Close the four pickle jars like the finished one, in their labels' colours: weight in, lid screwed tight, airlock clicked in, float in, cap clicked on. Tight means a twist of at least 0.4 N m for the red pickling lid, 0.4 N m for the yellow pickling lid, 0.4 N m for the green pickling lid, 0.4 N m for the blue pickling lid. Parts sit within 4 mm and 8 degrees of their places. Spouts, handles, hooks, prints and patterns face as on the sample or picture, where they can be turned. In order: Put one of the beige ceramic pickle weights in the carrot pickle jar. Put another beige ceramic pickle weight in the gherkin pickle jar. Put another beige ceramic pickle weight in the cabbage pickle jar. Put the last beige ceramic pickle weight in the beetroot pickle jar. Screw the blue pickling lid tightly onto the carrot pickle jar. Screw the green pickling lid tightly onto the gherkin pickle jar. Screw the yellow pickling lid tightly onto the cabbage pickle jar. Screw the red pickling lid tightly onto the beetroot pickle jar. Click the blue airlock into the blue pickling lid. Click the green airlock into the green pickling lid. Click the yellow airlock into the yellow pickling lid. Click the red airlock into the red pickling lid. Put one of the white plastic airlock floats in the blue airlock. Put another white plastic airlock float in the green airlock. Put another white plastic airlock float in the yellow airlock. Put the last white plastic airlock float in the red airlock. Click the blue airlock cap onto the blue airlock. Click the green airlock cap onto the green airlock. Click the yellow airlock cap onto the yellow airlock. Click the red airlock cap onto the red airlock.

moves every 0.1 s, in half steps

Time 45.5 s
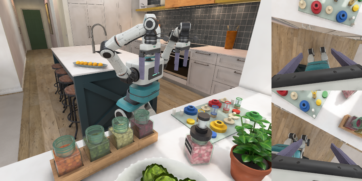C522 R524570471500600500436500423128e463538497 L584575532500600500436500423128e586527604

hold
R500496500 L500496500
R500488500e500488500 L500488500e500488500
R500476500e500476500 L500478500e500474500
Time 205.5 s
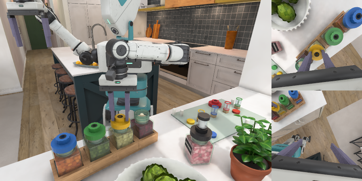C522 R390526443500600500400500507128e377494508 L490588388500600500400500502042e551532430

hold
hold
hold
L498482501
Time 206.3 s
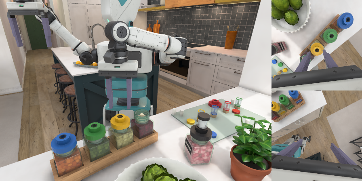C522 R390526443500600500400500507128e377494508 L490573388500600500400500506054e549526432

L498474501
hold
hold
hold
B500500504
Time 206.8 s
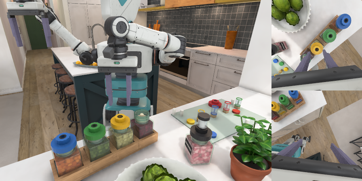C522 R391526443500600500400500507128e377494508 L490571388500600500400500505054e547525432

B500500515
B500500530
L504500499 B500500545
R503500497 L506500498 B500500557
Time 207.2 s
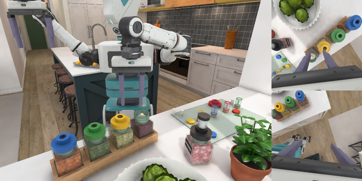C522 R399526433500600500400500496128e379494498 L504571389500600500400500495054e555525437

B500500564
L502500499500498500500 B500500568
L501500502 B500500567
B500500562
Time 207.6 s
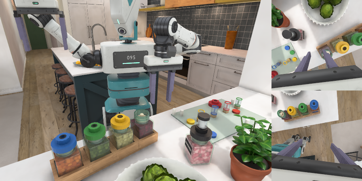C522 R420526416500600500403500476128e386494476 L532571395500600500404500473054e571525452

B500500554
B500500542
L498500499 B500500527
B500500512
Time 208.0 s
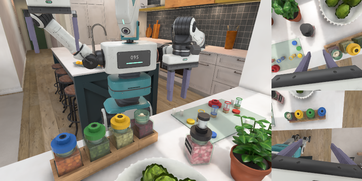C522 R432526409500600500406500465128e393494462 L545571400500600500407500463054e580525464

R496500501 L496500499
hold
L500500500500502500500
hold
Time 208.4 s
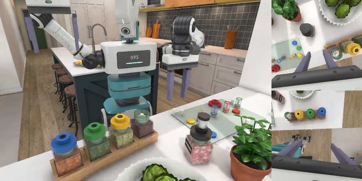C522 R432526409500600500406500465128e393494462 L545571400500600500407500464054e580525464

L500500500
hold
hold
L520508520500478500504
L540516541500454500500
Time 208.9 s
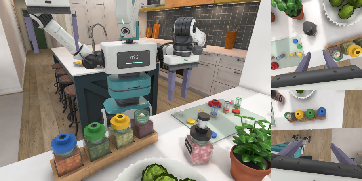C522 R432526409500600500406500465128e393494462 L548572403500600499412500453054e583525465

L556520558500442500500
L565522566500434500500
L565524568502424501500
L566526570502418501500
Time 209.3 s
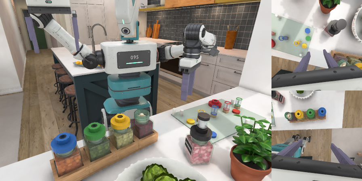C522 R432526409500600500406500465128e393494462 L562577417500600499448499414058e601527477

L568526569502412501500
L568524569502408501500e561506575
L566524570502404499500
L566524570502400499500
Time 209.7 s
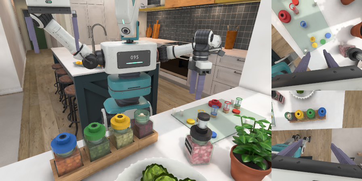C522 R432526409500600500406500465128e393494462 L576582431500600499507499400058e615529493

L566524570502398499500
L566524570502398499500
L565524568502400499500e530514583
L567524567502402499500
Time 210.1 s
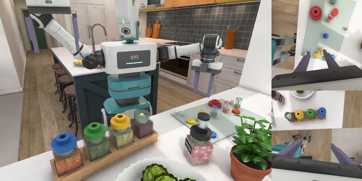C522 R432526409500600500406500465128e393494462 L592589448500600500581500441058e624533512

L568524569500404500500
L568526569500408500500
L566526570502412501500
L566526570502418499500
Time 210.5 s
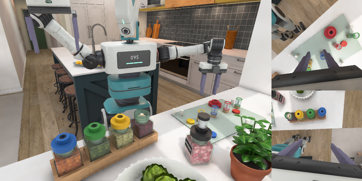C522 R432526409500600500406500465128e393494462 L606594461500600500600500499058e628540532

L566524570502426499500
L565524568502434499500
L565524566502446499500
L561522560502458499500
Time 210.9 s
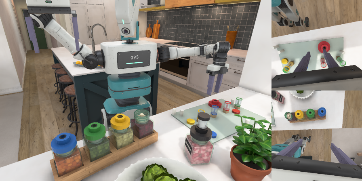C522 R432526409500600500406500465128e393494462 L622600478499600500586501552058e627548549

L548518549499476498500
L534514536
L517506518
L505500505502502499500
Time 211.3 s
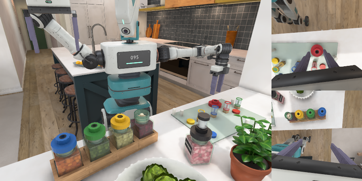C522 R432526409500600500406500465128e393494462 L628602484500600500582500557058e624551558

hold
hold
L506528490
L512556482
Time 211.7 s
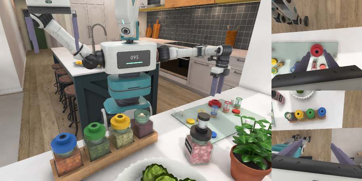C522 R432526409500600500406500465128e393494462 L629606483500600500582500557058e625551557

L509564485
L502556493
L500538500
L500522500
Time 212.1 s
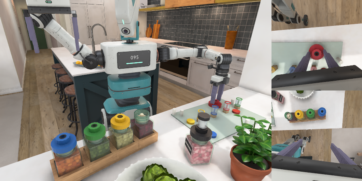C522 R432526409500600500406500465128e393494462 L630617481500600501582500557058e625552556

hold
L500502500
L500500500500500500478
hold
hold
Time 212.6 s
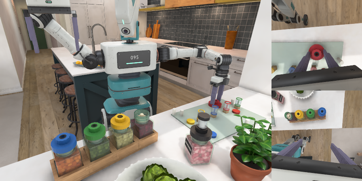C522 R432526409500600500406500465128e393494462 L630618481500600500582500557054e625552556

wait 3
L500500500500500500494
hold
hold
L500472500
L500440500
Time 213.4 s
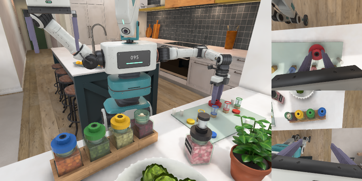C522 R432526409500600500406500465128e393494462 L630617481500600501582500557040e625552556

L498416499
L490408494
L464426474500498500500
L438452454500496500500e512472449
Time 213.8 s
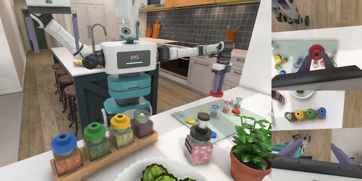C522 R432526409500600500406500465128e393494462 L626597479500600500582500557040e626549552

L424468446502490499500e511464439
L418474441500484500500
L418476441500478500500
L416476441499476502500
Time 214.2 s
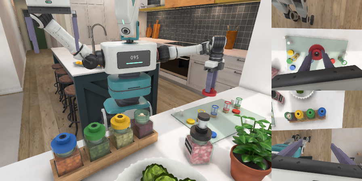C522 R432526409500600500406500465128e393494462 L611591468501600500576499565040e628541536

L417476443499472502500
L419476443499470502500e488456423
L418476441501468502500
L418476441500468500500
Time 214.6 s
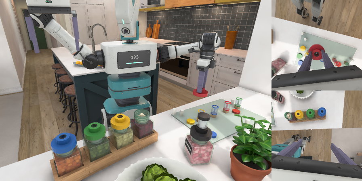C522 R432526409500600500406500465128e393494462 L590585454500600501558499581040e625532518

L418476441498466501500
L419476443498466501500
L419476443498464501500
L418476441501464502500
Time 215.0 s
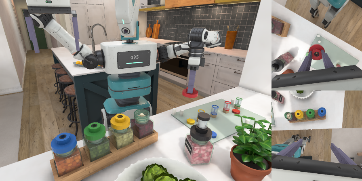C522 R432526409500600500406500465128e393494462 L572580441500600500535499594040e617524500

L418476441500466500500e442462428
L419476443498466501500
L419476443498466501500
L419476443498466501500
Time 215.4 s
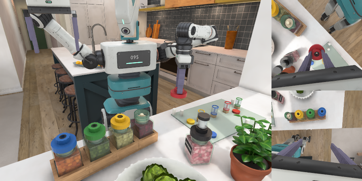C522 R432526409500600500406500465128e393494462 L554575428500600501509499600040e602516484

L418476441498468501500
L418476441498472501500
L419476443498474501500
L422476446498476501500
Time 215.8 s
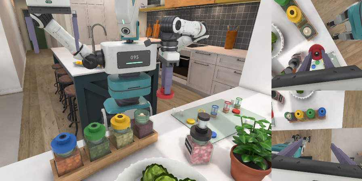C522 R432526409500600500406500465128e393494462 L535570416500600501486499599040e583512472

L434480453498480501500
L449486464498482501500
L474492480
hold
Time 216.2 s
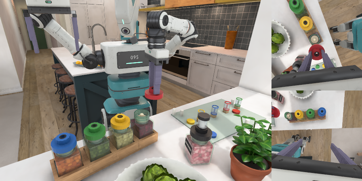C522 R432526409500600500406500465128e393494462 L524566408500600500474500596040e569512466

L502500499501500502500
L500500500
L499500498500500500500
L500500500 B500500499
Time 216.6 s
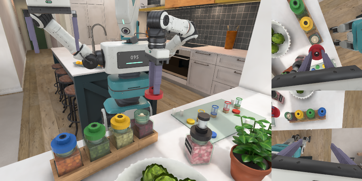C522 R432526409500600500406500465128e393494462 L524566408500600500473500596040e569512466

B500500489
B500500473
R496500501 L496498499 B500500456
B500500445
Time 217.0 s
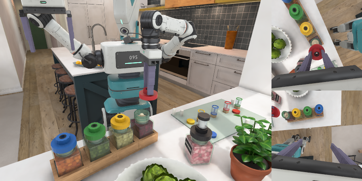C522 R424526413500600500404500472128e389494470 L515566406499600500481500598040e565512461

B500500441
B500500445
B500500456
B500500472
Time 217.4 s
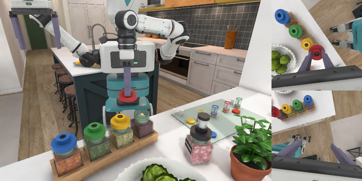C522 R406526426500600500401500489128e381494487 L495566403500600500497500600040e553512449

hold
R504500499 L504500499
hold
hold
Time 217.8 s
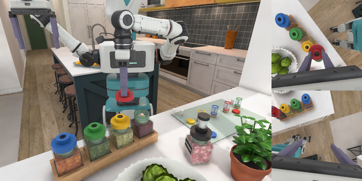C522 R405526427500600500400500490128e381494489 L494566403500600500499500600040e552512448

hold
hold
hold
L521512501498500501500
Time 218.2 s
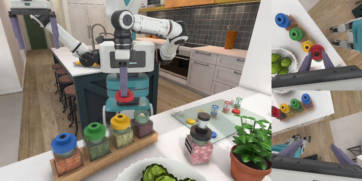C522 R405526427500600500400500490128e381494489 L493566403500600500499500600040e552512448

L542526503
L562536507498500501500
L569542504496500499500
L561548505
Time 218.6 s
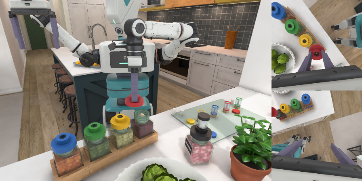C522 R405526427500600500400500490128e381494489 L506574404500600497499503600040e567514449

L545550505498500501500
L521544503498500501500
L506532498498500499500
L499518498498500499500
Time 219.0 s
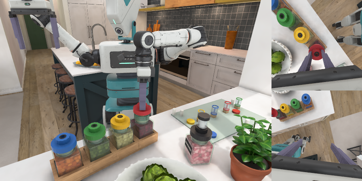C522 R405526427500600500400500490128e381494489 L512583404500600495499505600040e574517449

L500508500
L501502498
L500502494
L498502494502500499500
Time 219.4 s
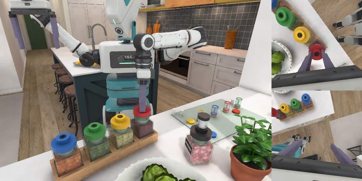C522 R405526428500600500400500490128e381494489 L512584404500600495499505600040e574518449

L499504498504500499500
L500504500506500500500
L500504500506500500500
hold
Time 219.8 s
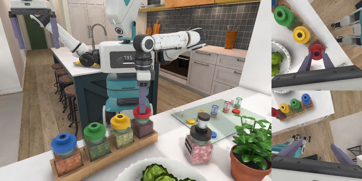C522 R405526427500600500400500490128e381494489 L512585403500600499499501600040e573519448

L500502500502500499500
hold
hold
L500504500
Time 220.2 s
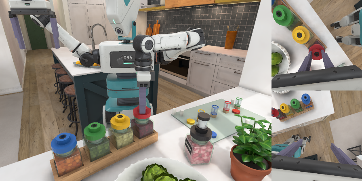C522 R405526427500600500400500490128e381494489 L512586403500600500499500600040e572519448

L500510500500506500500
L500508500500542500500
L500506500500580500500
L500506500500598500500
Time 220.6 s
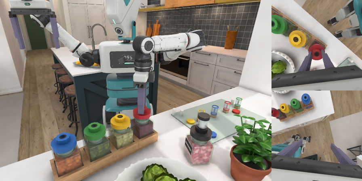C522 R405526428500600500400500490128e381494489 L511586403500600500530500595040e573521447

L502504499500602500500
L502504499500602500500
L502504499500602500500
L500504500500602500500
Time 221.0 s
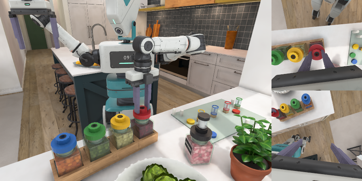C522 R405526428500600500400500490128e381494489 L511586403500600500588500548040e573525445

L500504500500602500500
L502504499500602500500
L502504499500602500500
L502504499500602500500
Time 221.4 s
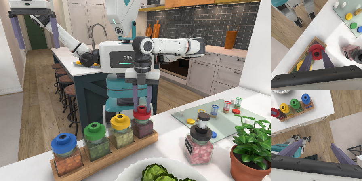C522 R405526428500600500400500490128e381494489 L511587403500600500596500473040e573528444

L502504499500602500500e504508499
L502502499500602500500
L502502499500602500500
L502502499500600500500
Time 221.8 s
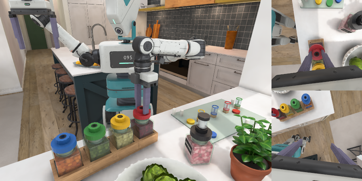C522 R405526428500600500400500490128e381494489 L511587403501600500550500414040e574530444

L502502499500600500500
L502502499500600500500
L502502499500600500500
L502502499500600500500
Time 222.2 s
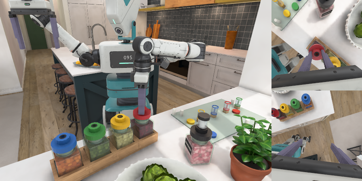C522 R405526428500600500400500490128e381494489 L511587403500600500476500403040e574533443

L502502499500600500500
L500500500500602500500
L500500500500602500500
L500500500500600500500
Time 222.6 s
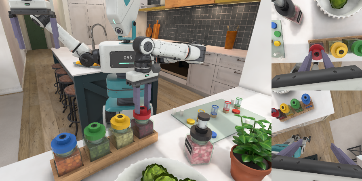C522 R405526427500600500400500490128e381494489 L511587403500600500415500447040e574535443

L500500500500600500500
L500500500500600500500
L500500500500600500500e500500500
L502500499500600500500
